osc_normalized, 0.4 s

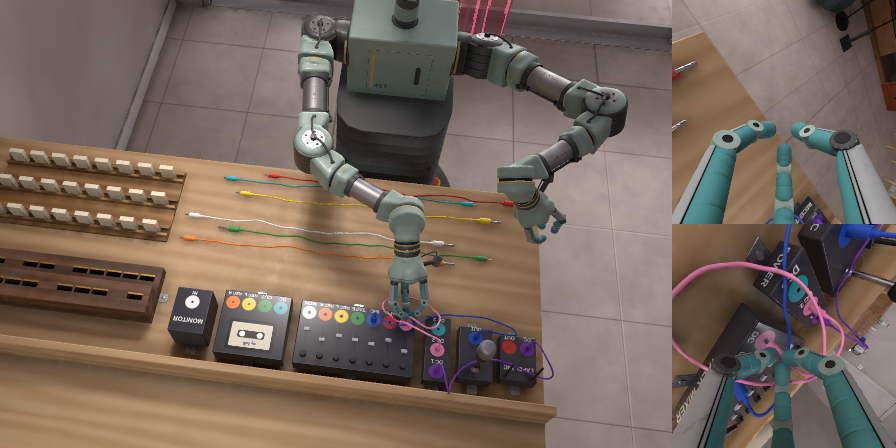R 732 83 90, 71 14 -69, 68 12 72, 5, tips 0 -16 146, 8 1 144, -7 2 143. L 478 404 118, 0 53 -85, 0 85 53, 21, tips 0 18 146, 17 -9 147, -16 -9 147. Base. Camera 1317 -35 1511, -49 -5 -87, -12 99 1

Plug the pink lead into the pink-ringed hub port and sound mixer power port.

[-0.002, -0.002, 0.032, 0.000, 0.000, 0.000, 1.00, 0.000, 0.000, 0.000, 0.000, 0.000, 0.000, 0.000, 0.000, 0.000, 0.000, 0.000, 0.000, 0.000, 0.000, 0.000, 0.70, 0.000, 0.000, 0.000, 0.000, 0.000, 0.000, 0.000, 0.000, 0.000, 0.000, 0.000, 0.000]
